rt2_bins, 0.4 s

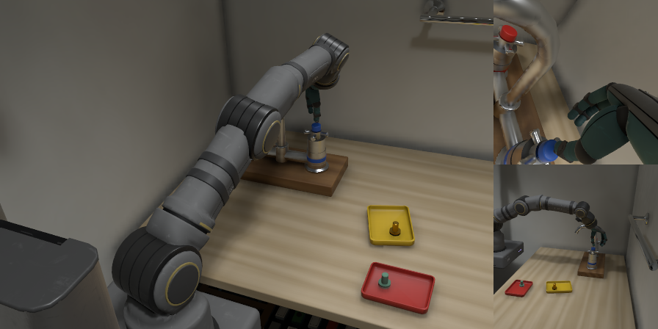R 683 -19 166, 0 0 -100, 86 50 0, 31, tips 13 17 104, 18 61 105, 4 61 105. Base. Camera -385 -404 763, 74 40 -54, 43 -90 -8

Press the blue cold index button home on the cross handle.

0 128 128 119 128 128 128 156 128 128 128 128 128 128 128 128 128 128 128 128
